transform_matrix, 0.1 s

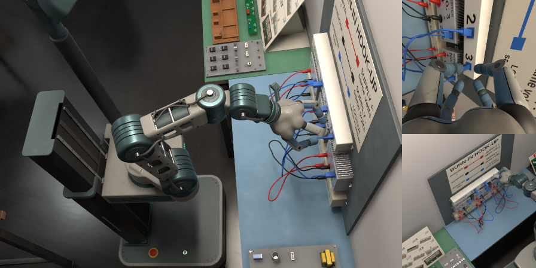R 616 -30 364, 74 2 -67, 53 -64 56, 37, tips 0 -30 157, 28 0 157, 0 26 156, -30 0 157. Base. Camera 469 -579 1377, -15 48 -87, 99 3 -16
matrix: 0.414 0.525 0.743 0.616 0.768 -0.640 0.024 -0.030 0.488 0.561 -0.668 0.364; gripper: 0.037; thumb: 0.000 -0.030 0.157; index: 0.028 0.000 0.157; middle: 0.000 0.026 0.156; ring: -0.030 0.000 0.157
base: 0.000 0.000 0.000

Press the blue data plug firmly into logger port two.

matrix: 0.415 0.525 0.743 0.585 0.765 -0.644 0.028 -0.035 0.493 0.556 -0.669 0.388; gripper: 0.039; index: 0.029 0.000 0.157; middle: 0.000 0.029 0.157; ring: -0.029 0.000 0.157
